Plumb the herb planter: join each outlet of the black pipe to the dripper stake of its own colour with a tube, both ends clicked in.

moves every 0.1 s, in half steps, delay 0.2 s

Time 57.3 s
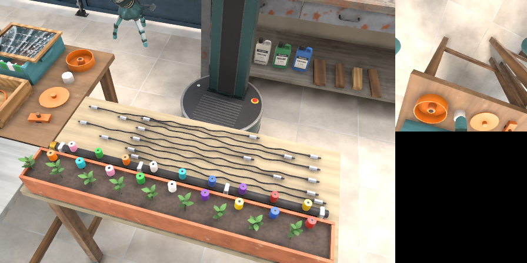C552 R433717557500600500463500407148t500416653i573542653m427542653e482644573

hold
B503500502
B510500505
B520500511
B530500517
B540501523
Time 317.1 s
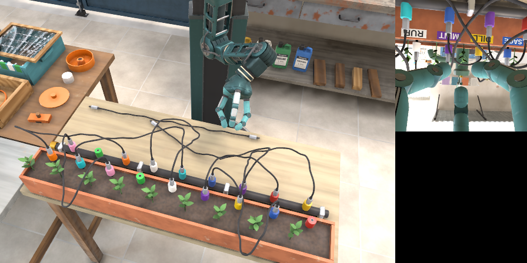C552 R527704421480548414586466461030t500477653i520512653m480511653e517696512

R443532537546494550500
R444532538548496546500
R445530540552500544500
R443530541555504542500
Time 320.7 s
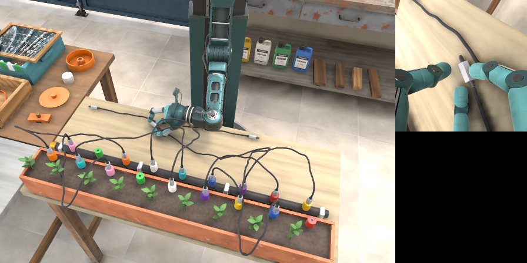C552 R462743453427565522562576480027t500477653i517510652m481511652e521696498

R501506502t500512495i487492494m514492493
R500506500t500524487i472484481m529483481
R499506498t500526484i470483476m531482476
Rt500517490i472484477
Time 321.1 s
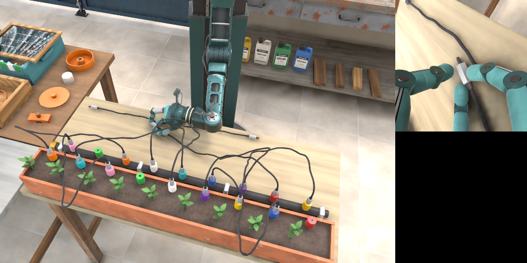C552 R462744454427565524561576479015t500483651i512507650m486508650e521696498

R500504500t500509495i471483476m529483476
Rt500509495i470482474m530483474
Rt500510494i468482473m531482473
Rt500511493i468481472m532481472
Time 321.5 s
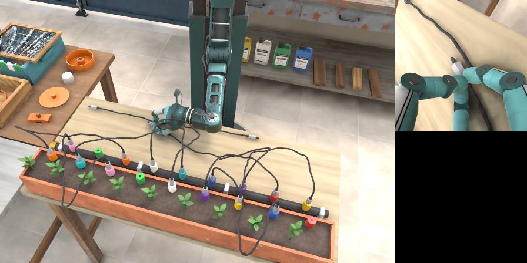C552 R462744454427564524561576479000t500500642i510506649m489506650e521696497

Rt500512492i467481470m533481470
Rt500513491i466480468m534480468
Rt500514490i465480467m535480467
R498500501i464479466m536479466
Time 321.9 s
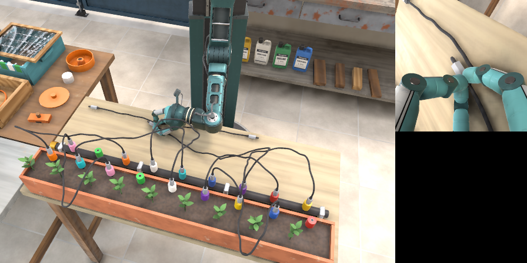C552 R462744454427564524561577479000t500500643i510506650m490506650e521696497

R498476501t500515489i464479465m536479465
R501448502t500516488i463478463m537479463
R517428507499496498500t500517487i462478461m538478461
R538424512499488496500i461478460m539478460
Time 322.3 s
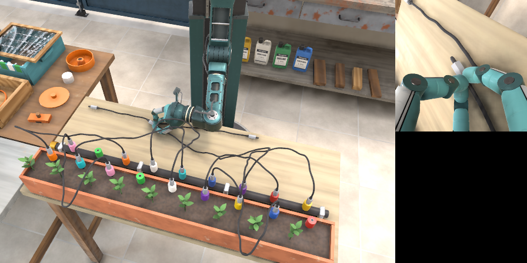C552 R462740454428565524561576479000t500501643i510506650m490506651e521696498

R574432506497476490500t500517486i460477458m539477458
R606446492495468484500t500518485i460477457m540477457
R619458473495464476500t500519485i459476456m540477456
R619466456493462470500t500519484i459476454m541476455
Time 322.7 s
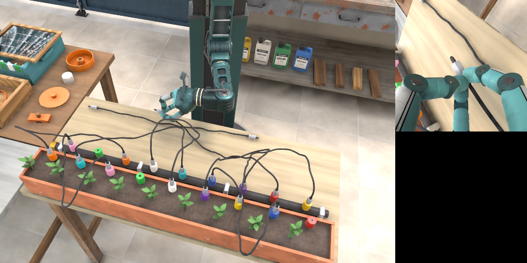C552 R474725454429569513568572486000t500501643i510506651m490506651e522697508

R617472443489462468500t500520483i458476453m541476453
R615472434486464468500i458476451m542476452
R614472432485468469500t500521482i457475450m542476451
R612472429483470470500t500522481i457475449m543475449
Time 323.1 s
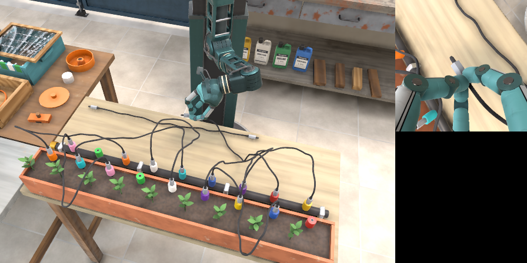C552 R499718443444583490583556503000t500501643i510506651m490506651e520697509

R610470427482474469500i457475447m543475448
R608470427481480467500t500523480i456475446m543475447
R602468423481486467500
R599468418481492464500
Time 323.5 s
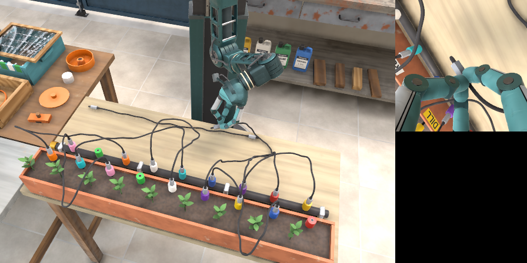C552 R524712427468590469591538515000t500502643i510506651m490506651e526696499

R595468413482498461500
R589470408483502460500
R580472400488508459500
R573474393490514455500
